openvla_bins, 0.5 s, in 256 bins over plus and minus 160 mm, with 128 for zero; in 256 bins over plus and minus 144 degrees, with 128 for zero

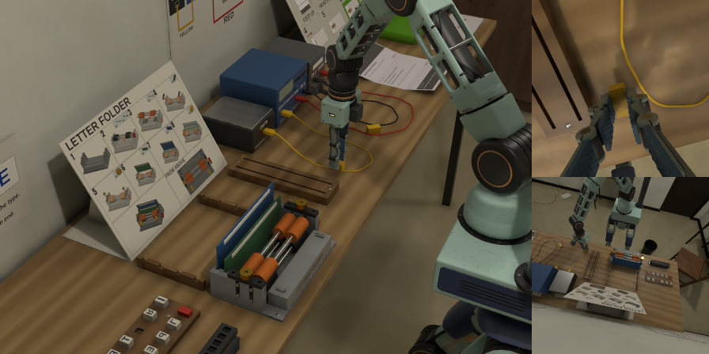R 176 -45 1936, 0 81 59, 52 -50 69, 17. Base. Camera 1150, 0 -81 -58

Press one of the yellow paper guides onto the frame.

111 135 32 128 127 127 0 128 128 128
